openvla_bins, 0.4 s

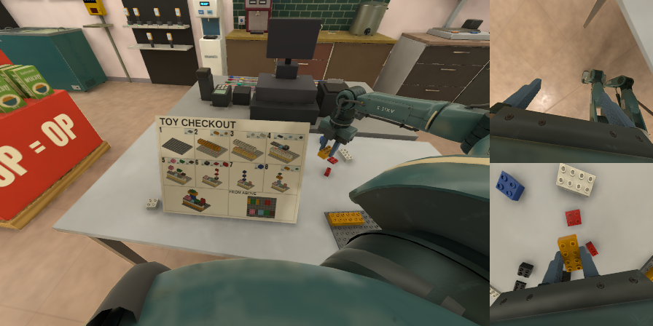R 317 -47 656, 0 71 71, 60 57 -57, 30. L -462 229 129, 0 71 70, 88 -33 34, 110. Base. Head -29 45. Camera 501, 0 -71 -70

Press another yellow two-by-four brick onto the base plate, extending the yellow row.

153 177 82 129 154 152 0 128 128 128 128 128 128 255 128 128 128 128 128
